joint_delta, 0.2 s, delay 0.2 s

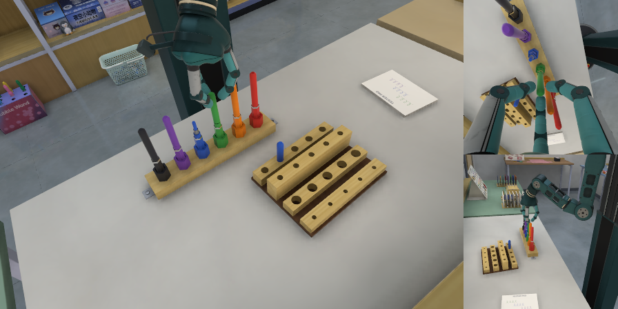R joints 35 -4 127 -14 -85 -161, 321 -199 170, 0 0 -100, -55 84 1, 22, tips 0 -19 152, 17 10 152, -16 9 153. Torso joints 817. Camera 746 -411 546, -56 31 -77, 59 80 -11

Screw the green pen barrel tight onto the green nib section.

R521492508560520418486t500508499i491495498m509495497
